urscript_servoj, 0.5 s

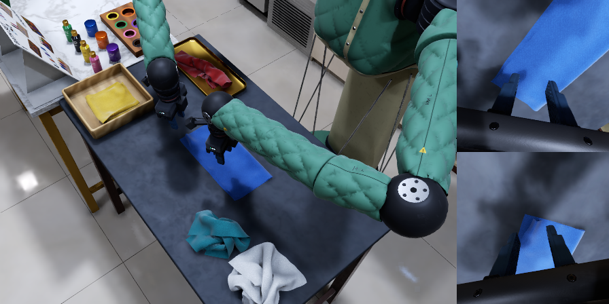R joints 88 37 -106 108 -91 77 124, 690 -97 97, -11 -1 -99, -79 -61 10, 38. L joints 85 41 -102 117 83 -78 22, 635 97 106, -7 -1 -100, -82 -56 6, 38. Torso joints 726. Base. Camera 992 712 1104, -30 -50 -81, -86 51 0
servoj([1.5417, 0.6469, -1.8540, 1.8911, -1.5929, 1.3387, 2.1578]) # right
rq_move(166) # right
servoj([1.4853, 0.7082, -1.7858, 2.0442, 1.4492, -1.3694, 0.3776]) # left
rq_move(166) # left
set_torso([0.726])
set_base([0.000, 0.000, 0.0000])

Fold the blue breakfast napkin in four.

servoj([1.5560, 0.6617, -1.8539, 1.9050, -1.6072, 1.3362, 1.8770]) # right
servoj([1.4820, 0.6316, -1.7611, 2.0779, 1.4270, -1.3966, 0.7932]) # left
set_torso([0.725])
